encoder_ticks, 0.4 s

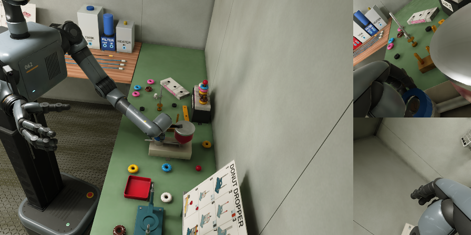R joints -15 69 49 144 -143 66 -42, 489 -323 662, 93 37 -3, 37 -93 1, 96, tips 17 -13 122, 29 106 123, 6 107 125, -18 107 121. L joints 35 6 -18 54 -5 -114 141, 562 262 120, 1 0 -100, 56 -83 0, 52, tips 18 -12 123, 27 -80 125, 6 -81 124, -14 -43 56. Torso joints 833. Base. Camera 912 -717 1171, -20 73 -66, 92 36 12
1874,2836,2608,3684,417,2795,1574,96,17,-13,122,29,106,123,6,107,125,-18,107,121,2441,2115,1841,2665,1988,754,3657,52,18,-12,123,27,-80,125,6,-81,124,-14,-43,56,833,0,0,2048

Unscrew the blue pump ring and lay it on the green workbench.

1876,2837,2611,3687,419,2799,1574,96,17,-13,122,29,106,124,6,107,125,-18,107,121,2320,2032,1973,2874,1725,737,3442,37,19,-31,121,26,-71,124,6,-71,122,-13,-42,57,833,0,0,2048
